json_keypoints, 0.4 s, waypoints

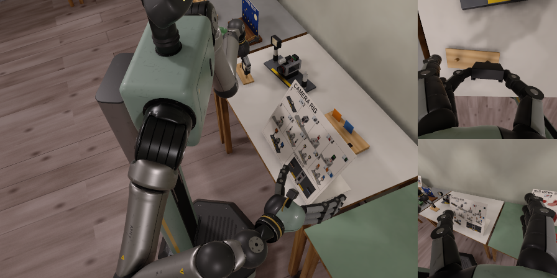R 418 -239 1309, 55 80 -23, 82 -57 0, 126, tips 0 -75 145, 23 74 147, 0 74 147, -23 74 147. L 159 682 886, 15 9 -98, 45 -89 -1, 51, tips 0 35 144, 23 -86 141, 0 -33 146, -23 -87 141. Base. Camera 329 -685 2082, -18 58 -79, 98 16 -11
{"right": {"points": [351.9, -335.0, 1336.3, 358.1, -197.2, 1309.4, 478.3, -280.2, 1308.7], "thumb": [0.0, -75.3, 145.1], "index": [23.0, 73.6, 146.7], "middle": [0.0, 73.6, 146.7], "ring": [-23.0, 73.6, 146.7]}, "left": {"points": [141.0, 671.1, 1004.5, 175.0, 650.0, 885.9, 143.2, 713.2, 886.7], "thumb": [0.0, 35.4, 144.2], "index": [23.0, -85.6, 141.2], "middle": [0.0, -33.1, 146.1], "ring": [-23.0, -87.2, 141.0]}, "base": [0.0, 0.0, 0.000]}

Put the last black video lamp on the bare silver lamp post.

{"right": {"points": [351.8, -335.0, 1336.1, 358.0, -197.3, 1309.4, 478.2, -280.3, 1308.8]}, "left": {"points": [141.1, 671.2, 1016.0, 171.7, 656.5, 897.6, 146.5, 706.7, 898.1], "thumb": [0.0, 0.0, 131.5], "index": [23.0, -78.6, 145.2], "middle": [0.0, 16.1, 122.1], "ring": [-23.0, -81.0, 143.7]}, "base": [0.1, -0.1, 0.000]}
